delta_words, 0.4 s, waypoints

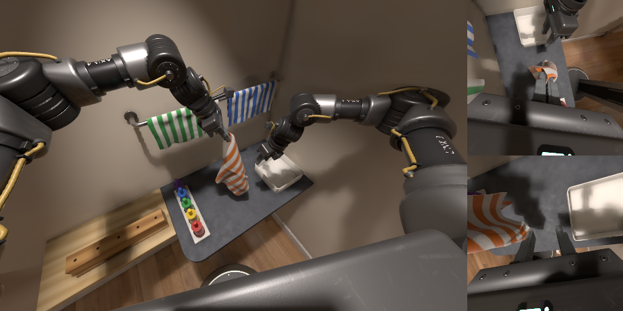R 125 524 434, -27 95 16, 83 14 54, 40. L -21 369 408, 47 88 6, 12 0 -99, 2. Base. Head -11 49. Camera 771, 0 75 66, 100 0 0

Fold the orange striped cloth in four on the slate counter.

L right 0 tipaway 0 close 1 B500500500
